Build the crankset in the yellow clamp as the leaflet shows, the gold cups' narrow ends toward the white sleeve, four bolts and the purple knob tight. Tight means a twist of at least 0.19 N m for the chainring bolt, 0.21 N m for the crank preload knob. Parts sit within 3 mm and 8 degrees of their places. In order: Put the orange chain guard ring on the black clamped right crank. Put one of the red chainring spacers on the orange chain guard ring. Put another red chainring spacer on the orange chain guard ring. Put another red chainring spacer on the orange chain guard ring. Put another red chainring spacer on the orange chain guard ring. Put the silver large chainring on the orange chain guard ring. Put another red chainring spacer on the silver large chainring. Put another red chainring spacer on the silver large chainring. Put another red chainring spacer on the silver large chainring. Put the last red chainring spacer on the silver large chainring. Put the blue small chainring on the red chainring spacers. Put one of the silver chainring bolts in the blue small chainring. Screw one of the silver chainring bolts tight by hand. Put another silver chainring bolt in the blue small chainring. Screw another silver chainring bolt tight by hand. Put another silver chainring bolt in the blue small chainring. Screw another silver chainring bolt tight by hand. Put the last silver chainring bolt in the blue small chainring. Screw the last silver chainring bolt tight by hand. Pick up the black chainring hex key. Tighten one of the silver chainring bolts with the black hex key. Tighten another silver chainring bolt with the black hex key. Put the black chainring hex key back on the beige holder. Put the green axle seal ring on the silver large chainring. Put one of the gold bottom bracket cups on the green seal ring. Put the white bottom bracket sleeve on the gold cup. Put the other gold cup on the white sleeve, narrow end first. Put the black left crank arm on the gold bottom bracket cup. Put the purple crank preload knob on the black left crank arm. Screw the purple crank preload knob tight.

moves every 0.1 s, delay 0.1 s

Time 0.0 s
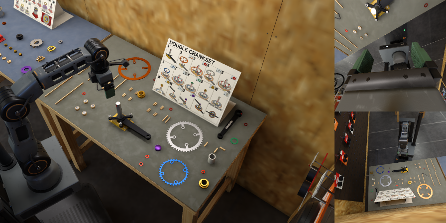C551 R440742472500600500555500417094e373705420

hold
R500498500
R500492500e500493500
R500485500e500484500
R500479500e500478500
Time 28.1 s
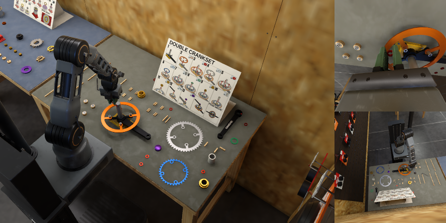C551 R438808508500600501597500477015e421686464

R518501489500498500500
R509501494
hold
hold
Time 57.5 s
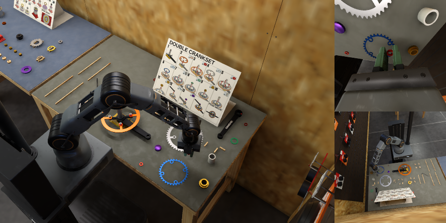C551 R522800434501600500599499487015e455692430

R451485531500477501500
R451485530500477501500
R451485530500477501500
R451485530500477501500
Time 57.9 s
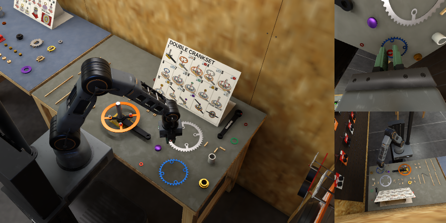C551 R501793447501600500598499520015e440682433

R452485530500477501500
R452485530500477501500
R452485530500477501500
R451485530501477501500
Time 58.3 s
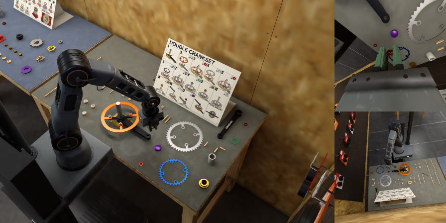C551 R481786459501600499586500551015e423676433

R451485531501477501500
R452485531500477501500
R452485530500477501500
R452486530501477501500
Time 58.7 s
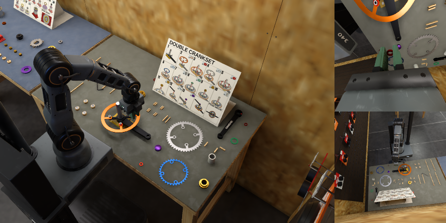C551 R463781470501600499568500574015e413674431

R451491530501477501500
R453498530500477501500
R459510527500480501500
R466523523500484501500
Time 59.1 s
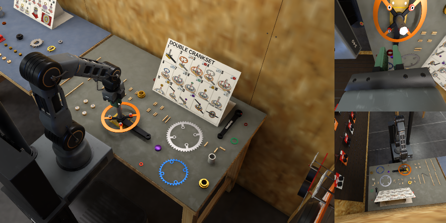C551 R441777484501600499536500593015e407674428

R475539517500488501500
R483550512501492501500
R492553506501496500500
R497547502
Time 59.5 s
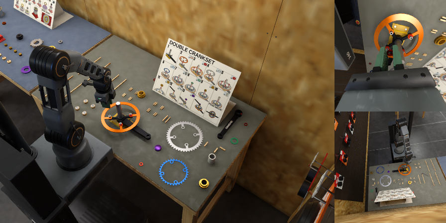C551 R431794490500600499522501598015e413677445

R500535501
R500523501
R500511500
R500504500
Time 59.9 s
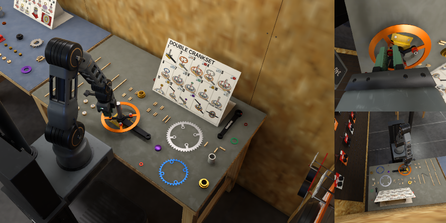C551 R431808490500600500521500598015e417681455

hold
hold
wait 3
R501501500
R502503501
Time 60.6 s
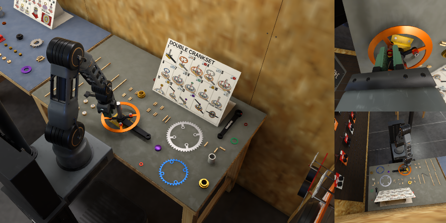C551 R431808490501600500522500598015e417681455

R502505501
R501506501
R501505500
R500505500
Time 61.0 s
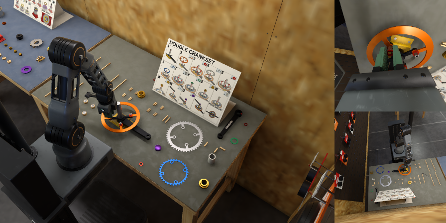C551 R431810490500600500522500598015e418682457

R500505500
R500505500
R500506500
R500506500
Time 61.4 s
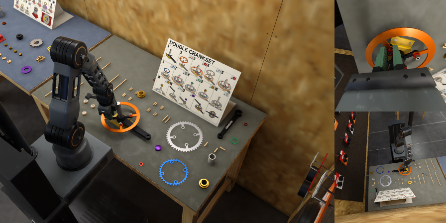C551 R431812490501600500521500598015e419684460

R500505500
R500503500
hold
hold
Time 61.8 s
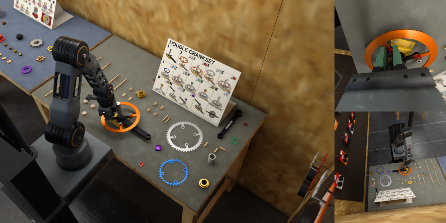C551 R431814490501600500521500598015e420684461

R500501500500500501510
hold
hold
hold
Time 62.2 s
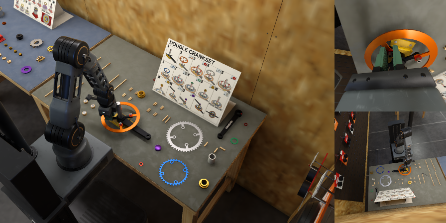C551 R431814490500600500521500598015e420684461

hold
hold
hold
hold
R500490500500500499506
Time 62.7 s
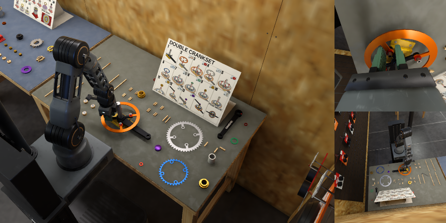C551 R431814490500600500522500598025e420685461

R500477500
R501459499
R504448499500502500500
R512446498500509500500
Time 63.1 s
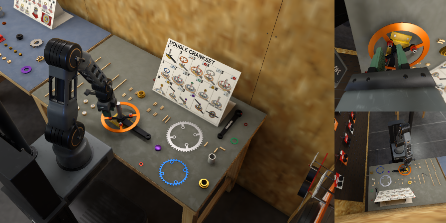C551 R432802490501600500522500598031e416680453

R521452498500516500500
R532465497500524501500
R541479496500530501500
R547493495499535500500
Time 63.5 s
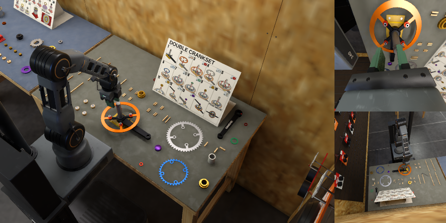C551 R442784489500600501547500588031e411675436

R549503495499537500500
R549509496500537500500
R550513496500537499500
R550514495500537499500
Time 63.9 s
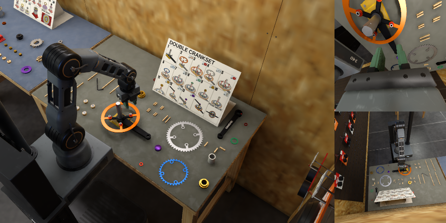C551 R464786487500600500588500547031e422677442

R550515495500537499500
R549515495500537500500
R549516495500537500500
R549518496500537499500
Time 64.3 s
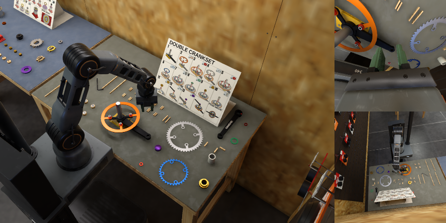C551 R482792485499600500600501503031e432682446

R548521496500536499500
R546527496500534499500
R542533495500531499500
R530539497500522500500
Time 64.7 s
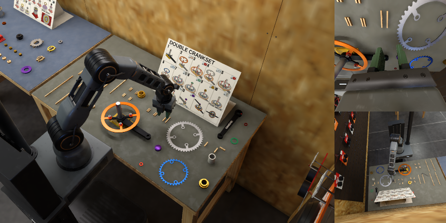C551 R502801483500600500589500454031e447691451

R517540499500513500500
R508533500500506499500
R503523500
R501512499
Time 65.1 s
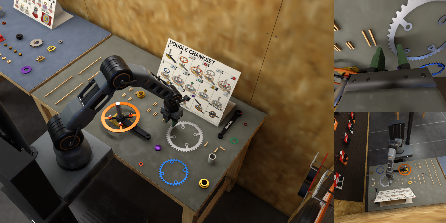C551 R508816483500600500580500440031e458702454

hold
R500500500
hold
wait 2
R500502500
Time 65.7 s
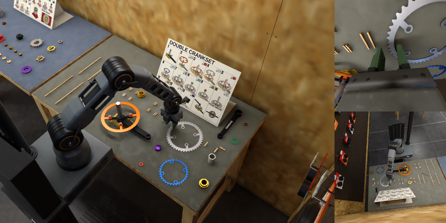C551 R508818483500600500580500440031e459704455

R500504499
R500505499
R500506499
R500506499
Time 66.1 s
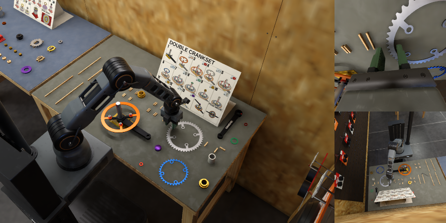C551 R508820482500600500580500440031e460705455

R500506499
R500505499501501500500
R500505499
R500505500500500500500
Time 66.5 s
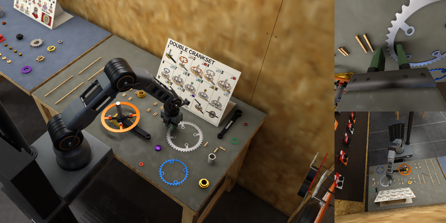C551 R508822482500600501579500439031e461706455

R500506500
R500506500
R501505500
R501505500
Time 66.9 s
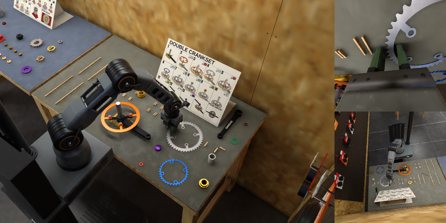C551 R508825482500600500580500440031e462708456

R500505500
R499505500
R500500500
hold
